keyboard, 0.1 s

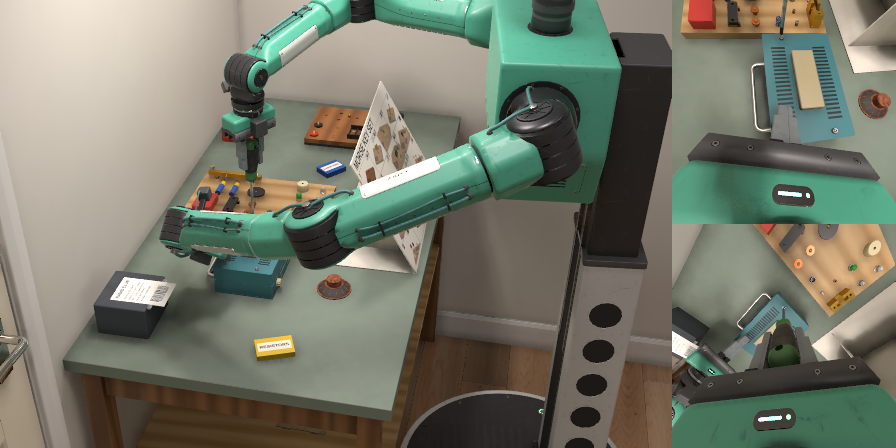R -187 1019 1787, -1 100 0, 73 0 69, 33. L -236 1164 1648, 32 71 63, 89 1 -46, 0. Base. Camera 1245, 0 55 83, 100 0 0

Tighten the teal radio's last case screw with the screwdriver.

R> q13 x10
